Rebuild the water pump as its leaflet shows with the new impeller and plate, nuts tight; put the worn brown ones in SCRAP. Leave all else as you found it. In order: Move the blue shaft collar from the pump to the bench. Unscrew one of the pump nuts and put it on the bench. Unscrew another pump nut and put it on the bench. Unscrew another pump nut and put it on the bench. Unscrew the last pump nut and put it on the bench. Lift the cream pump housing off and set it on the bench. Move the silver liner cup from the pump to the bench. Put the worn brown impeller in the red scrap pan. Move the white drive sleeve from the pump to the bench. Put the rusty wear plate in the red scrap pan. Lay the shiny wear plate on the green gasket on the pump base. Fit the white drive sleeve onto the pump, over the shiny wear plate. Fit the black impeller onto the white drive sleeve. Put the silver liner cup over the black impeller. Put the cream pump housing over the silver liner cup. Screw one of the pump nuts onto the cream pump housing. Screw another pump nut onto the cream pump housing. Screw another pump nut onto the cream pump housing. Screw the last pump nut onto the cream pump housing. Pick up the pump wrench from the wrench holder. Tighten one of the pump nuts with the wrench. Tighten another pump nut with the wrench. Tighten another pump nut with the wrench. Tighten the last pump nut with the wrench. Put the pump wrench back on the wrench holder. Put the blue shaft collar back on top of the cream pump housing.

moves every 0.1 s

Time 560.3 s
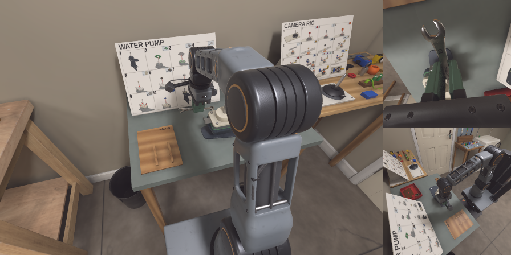C548 R507617376496600499473500596010e527541299 E486549

R502512503
R501507500
R500505500
R500504500
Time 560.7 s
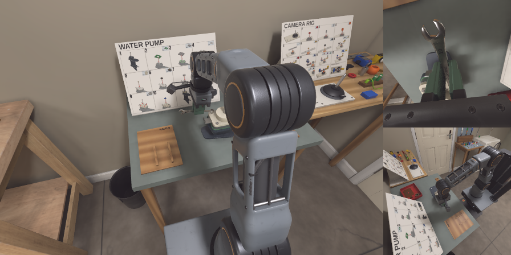C548 R507621377495600498476500597010e527542301 E486549

R499503499
R498502499
R497503499500500500500
R497504499501500499500
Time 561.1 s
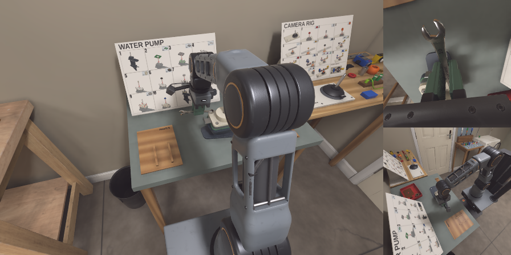C548 R507621377497600499476500597010e526542301 E486549

R497506499502500495500
R497508499502500491500
R498509499502500490500
R499508500502500492500
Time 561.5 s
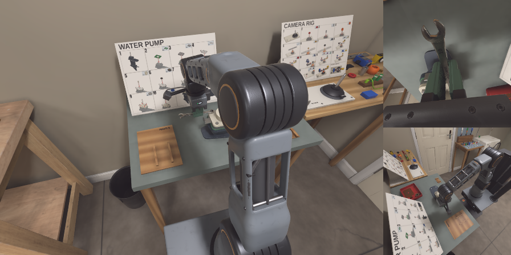C548 R507624377510599502476500597010e524543301 E486549

R500505500501499496500
hold
hold
hold
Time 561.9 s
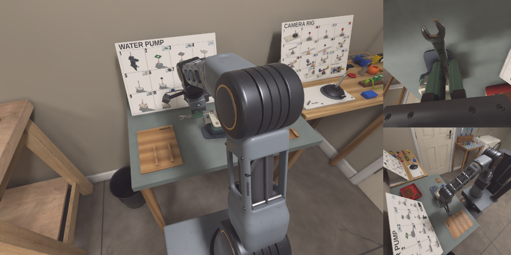C548 R507625377513599503475500597010e524543301 E486549

R499500506500512500500
R498500512500524500500
R499501515500529500500
R500501515501529500500
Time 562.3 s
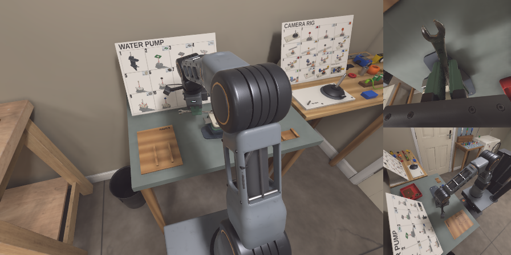C548 R507625381514599498508500600010e523545306 E486549

R502501515501529500500
R503501515501529501500
R505500515501530501500
R507501514501530501500
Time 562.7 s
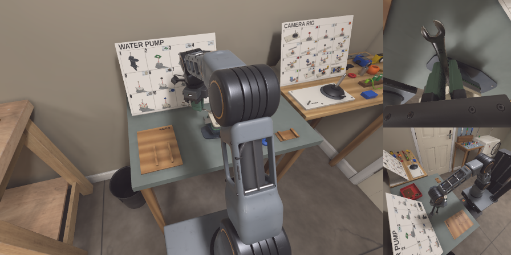C548 R508625387512599493549501587010e522549313 E486549

R508501513501530500500
R510501512501530500500
R511501511501530500500
R512501510501530500500
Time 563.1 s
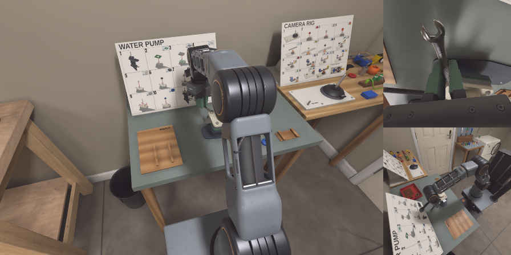C548 R512625392508599488580500560010e524553318 E486549

R513501509501531500500
R514501508501529500500
R509501505501519500500
R505501502500509500500
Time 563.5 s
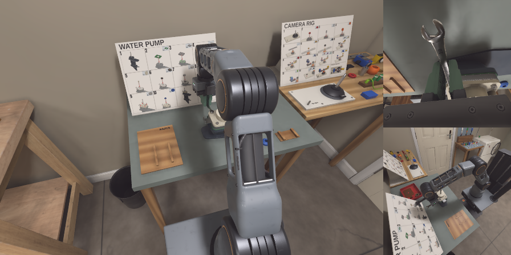C548 R516625394504599486594500533010e526554320 E486549

R502501501
hold
R501501501501501500500
R498501500501495500500
R495500499501489500500
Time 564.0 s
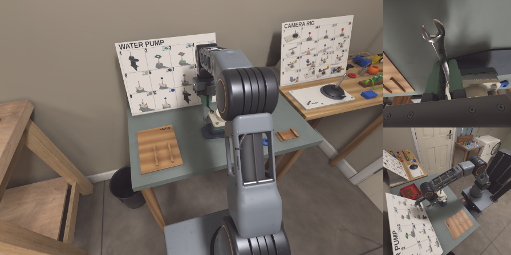C548 R516625394505599486594500535010e526554320 E486549

R496497499501490500500
R497494499501493500500
R492493495503480502500
R485494489505462504500
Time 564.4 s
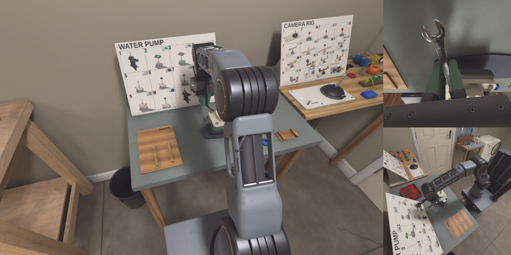C548 R513623393506599490585500552010e525553317 E486549

R483494483507453506500
R486494481506453507500
R490494479504453508500
R493495479502455508500
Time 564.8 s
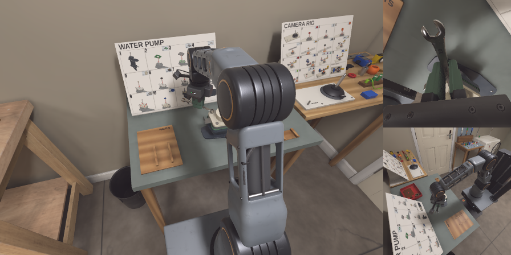C548 R507621385500600500533500594010e525545307 E486549

R498498486501471505500
R501500495500489502500
R500502500
R500504500
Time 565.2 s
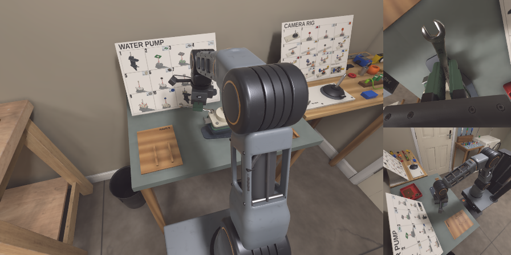C548 R507621382495600500508500600010e526544304 E486549

R499503500
R498502500
R497501501500500499500
R497502501500500498500
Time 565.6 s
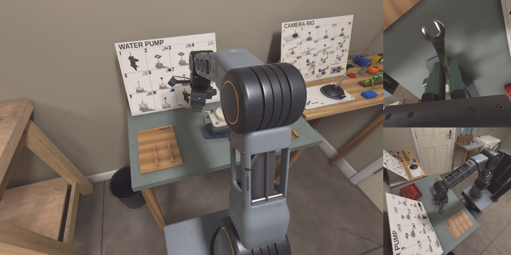C548 R506622381496600500508500600010e526544304 E486549

R497504501500500494500
R497506500500500490500
R499507500499499489500
R500507500499500491500
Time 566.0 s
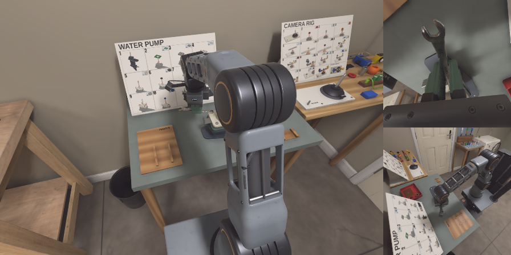C548 R506624381509600499508500600010e523545306 E486549

R500504500500500495500
R500502500
hold
hold
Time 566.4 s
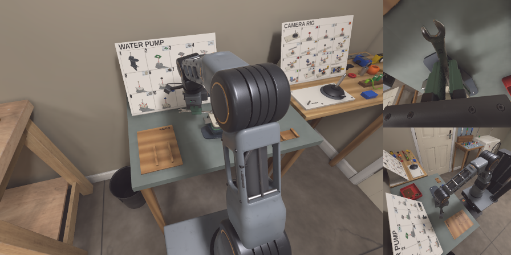C548 R506625381514599499508500600010e522546307 E486549

R501500507500513500500
R503500513500526500500
R505500516499532500500
R506500516500533500500
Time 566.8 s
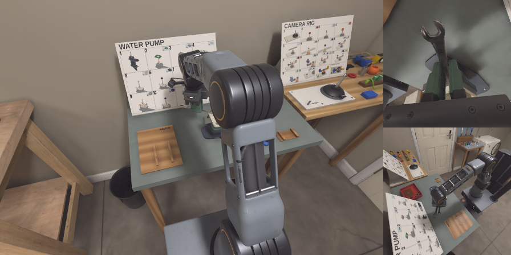C548 R508625385513599494535501594010e522549311 E486549

R508500516501535500500
R510500515501535500500
R512501514501535499500
R514501512501535499500
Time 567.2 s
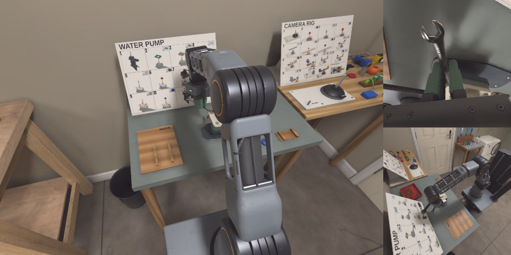C548 R511625391509599489573501568010e524553317 E486549

R515501511501536499500
R516501509501534499500
R512501506501523499500
R507501503501512500500
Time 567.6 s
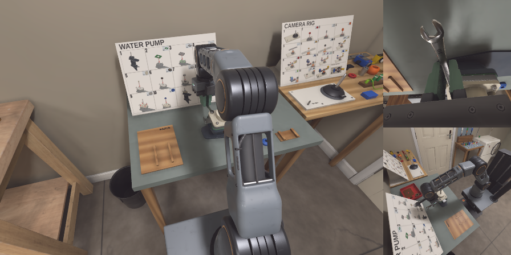C548 R516625394504599486593501536010e526554320 E486549

hold
hold
R499501500501496499500
R496500499501488499500
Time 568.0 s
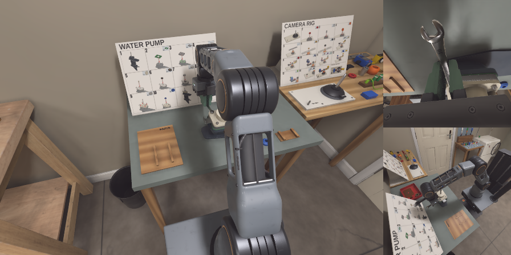C548 R516625394505599487593501537010e526554320 E486549

R496497499500489500500
R497494498501491501500
R492493494503479502500
R486494489506462504500
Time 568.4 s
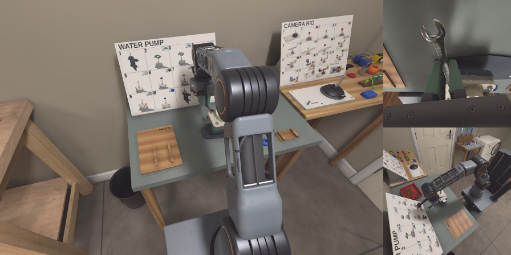C548 R513623392506599490584501555010e525552317 E486549

R483494484506454506500
R486494480505452507500
R490494478504452508500
R494495478503456508500
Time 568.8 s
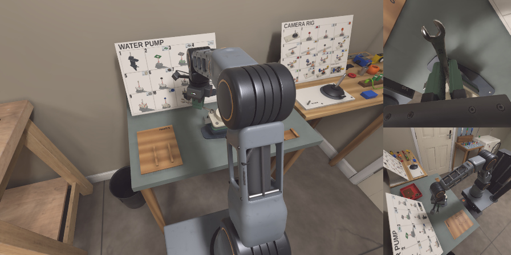C548 R507621385500600500530500595010e525545306 E486549

R498497487501472505500
R501500495500489502500
R501503500
R500504500
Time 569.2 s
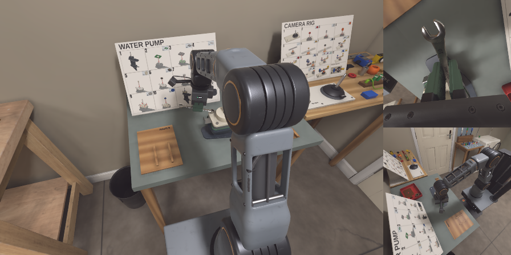C548 R507621381495600501505500600010e527543303 E486549

R499503500
R498501500
R497501500500500500500
R497502500500500498500
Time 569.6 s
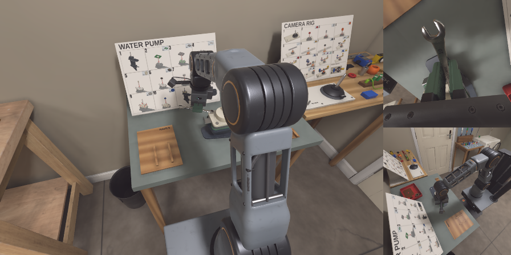C548 R506622381496600501505500600010e526544303 E486549

R497504500499500493500
R497507500499500489500
R499508500499500489500
R500507500500500491500
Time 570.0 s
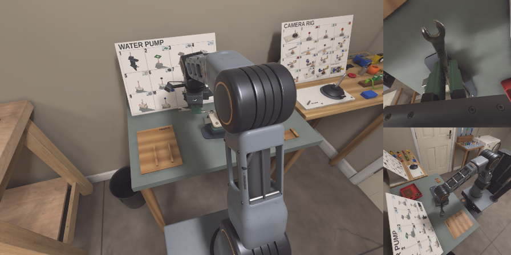C548 R506624381510600499505500600010e523545306 E486549

hold
hold
R500500500500500500500
hold
R500500501500502500500
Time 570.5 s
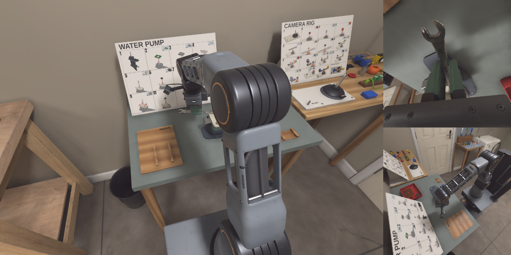C548 R507625381514599499505500600010e523545306 E486549

R501500506500512500500
R502500512500523500500
R503500514500529500500
R505500516501533500500
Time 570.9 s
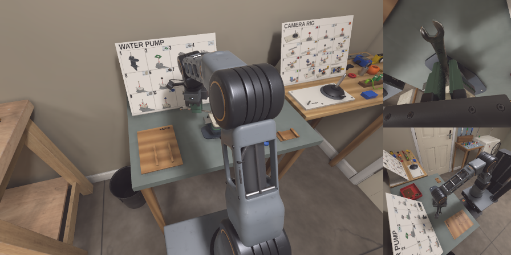C548 R507625384514599495528501596010e522548311 E486549

R507500517501534500500
R509500516501533500500
R507500512502523500500
hold
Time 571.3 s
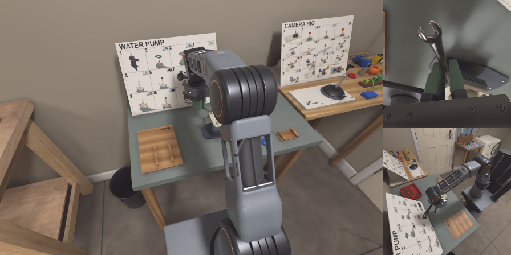C548 R509625389511599490561502579012e523551316 E486549

R503500505
hold
R503500504501503500500
R500500500501494500500
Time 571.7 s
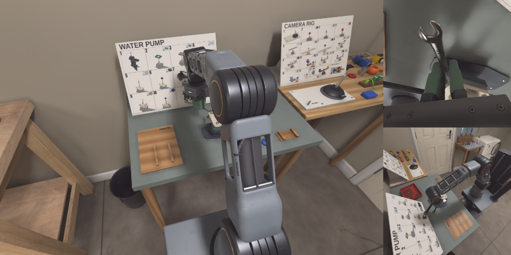C548 R509625389511599490560501580011e523551316 E486549

R497500497502486500500
R497500496501488500500
hold
hold
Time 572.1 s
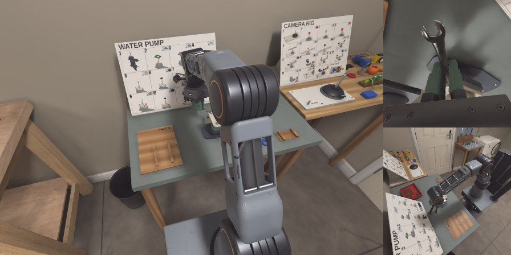C548 R508625387512599492550501587010e523550314 E486549

R500495500
R500489500501499500500
R499482501501496500500
R499478502500492500500
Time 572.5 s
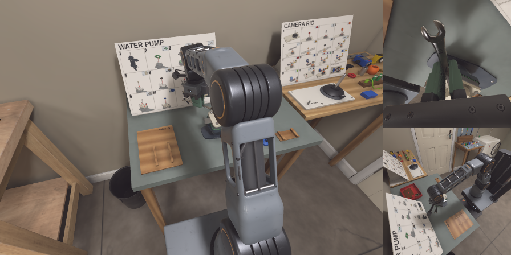C548 R508620388512599494546500589010e523549312 E486549

R507472500500482501500
R517468498500472502500
R525463496500465503500
R527462496500461503500
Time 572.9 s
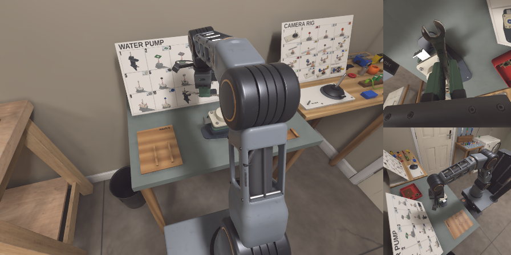C548 R515606387510599499506501600010e526545307 E486549

R528460495500459503500
R528460495499459503500
R528462495499459503500
R528465495498459503500
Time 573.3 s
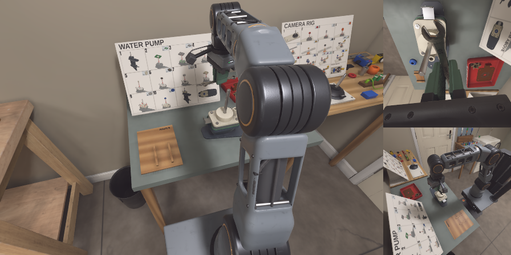C548 R527590384505600503449500586010e531542300 E486549

R529473494498459502500
R531484494498458501500
R533499493499458501500
R535511492499459501500
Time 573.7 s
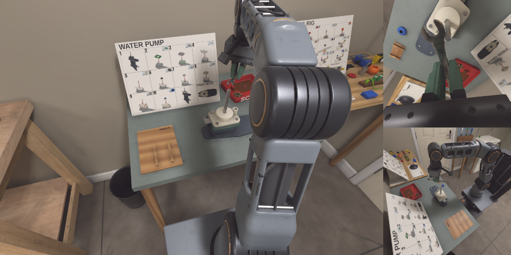C548 R540585382501600502409500542010e535540297 E486549

R536522491499459500500
R537528492499458500500
R537531492500458500500
R537531492501459500500
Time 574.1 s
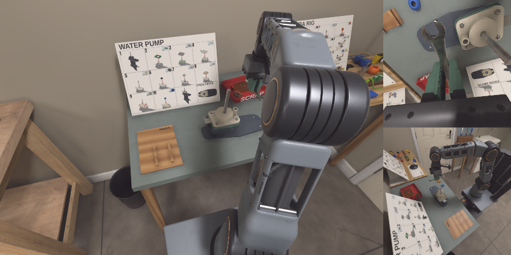C548 R556597378499600501401499483010e539540295 E486549

R537531491502459500500
R537530491502459501500
R537530491503459501500
R536530492503459502500
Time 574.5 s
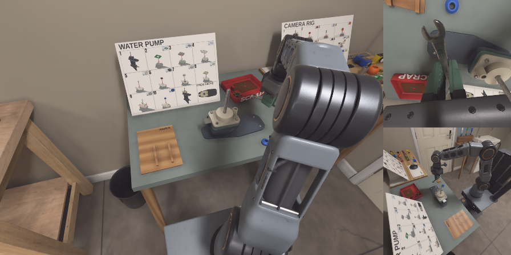C548 R571610374495600504428499431010e543541296 E486549

R536530491502458502500
R537531491502458502500
R537531491502459502500
R536531491501459503500
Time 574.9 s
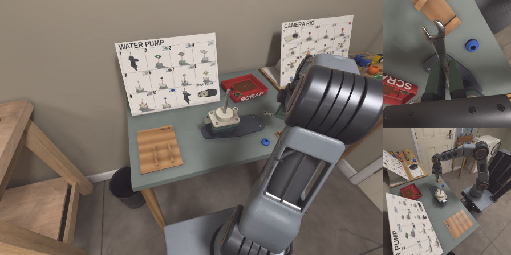C548 R586623371489599502479499402010e551544301 E486549

R534531491501461502500
R530532492501465502500
R521532494500475501500
R512531497500486501500
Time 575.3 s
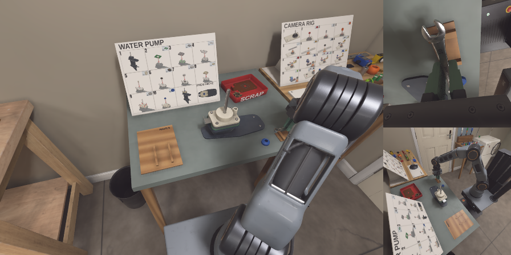C548 R597636368487599496523500403010e560550307 E486549

R505525499500494500500
R501517499
R500509500
hold
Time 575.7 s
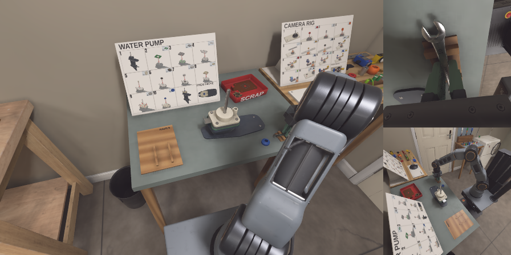C548 R598642368487599496526500403010e562553310 E486549

R500500500
hold
R500500500500500500516
hold
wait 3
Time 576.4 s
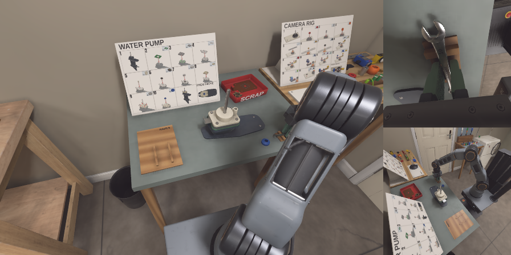C548 R598642368486599496526500403018e562553309 E486549

hold
hold
hold
R500494500
R499487500501500499526
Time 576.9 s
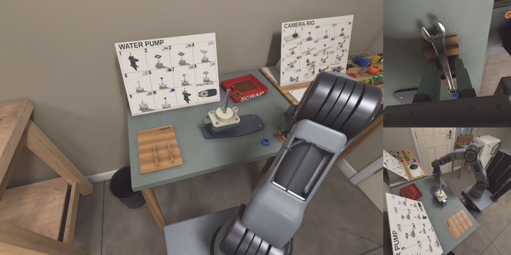C548 R598642368486599496526500403026e562553309 E486549

R497480499502500497500
R493478497502499493500
R486482495504498486500
R479489493506497478500
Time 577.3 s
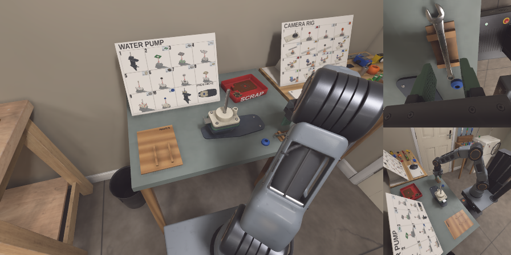C548 R595634367498600500527501404045e555547303 E486549

R473494491508497472500
R470497490510496468500
R469498489510496469500
R470498489510496471500
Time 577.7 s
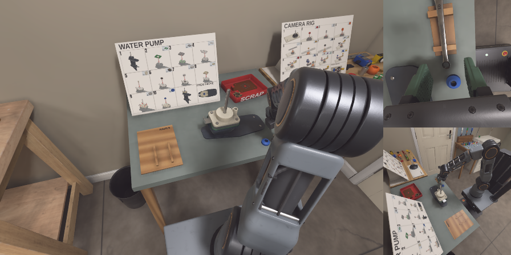C548 R583632362539591513532500405052e541539291 E486549

R472499489510497472500
R472499489510497471500
R473497490511497472500
R477497491510497475500
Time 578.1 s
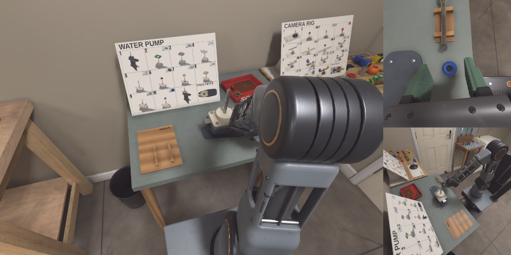C548 R572631358571565528537500407052e534537287 E486549

R484498493508497482500
R492499497
R499500500501500498500
R501500500
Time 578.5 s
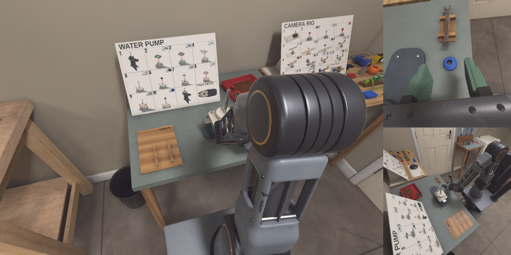C548 R567631356580550534539500408052e532538289 E486549

hold
R504503501
R512511505
R517517508
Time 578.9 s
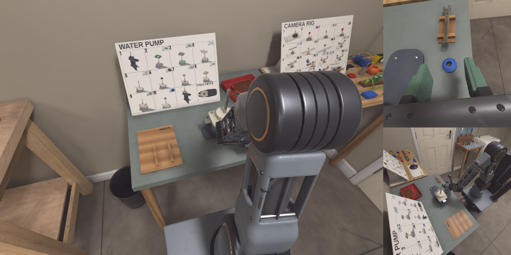C548 R569633357580550534539500408052e532539292 E486549

R518518507
R516515506
R514514506
R511511505
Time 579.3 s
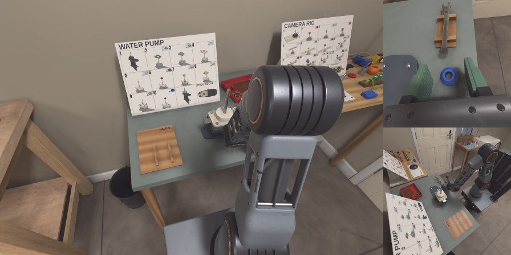C548 R576640360580550534539500408052e535542300 E486549

hold
R501501500500500500460
R500499500500500500460
R500500500500500500460
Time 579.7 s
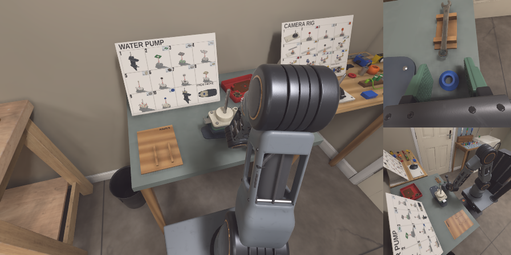C548 R578641360580550534539500408050e536543302 E486549

R500500500500500500460
R500500500500500500460
hold
hold
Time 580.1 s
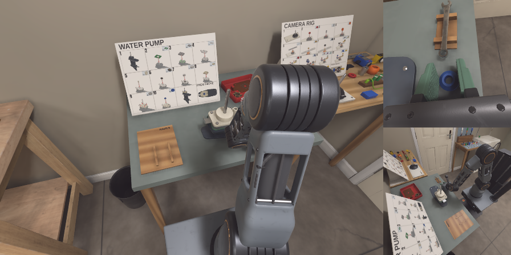C548 R578641361580550534539500408030e536543302 E486549

hold
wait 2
R500490500
R499479500
R493468500
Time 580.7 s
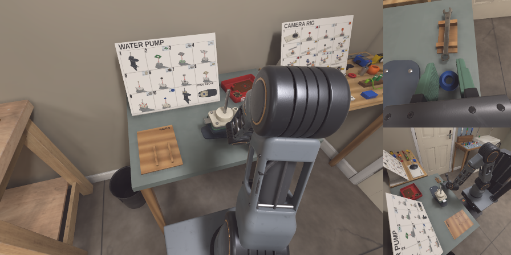C548 R577635360580550534539500408030e535541298 E486549

R484463501
R472459503
R464458503
R459458504
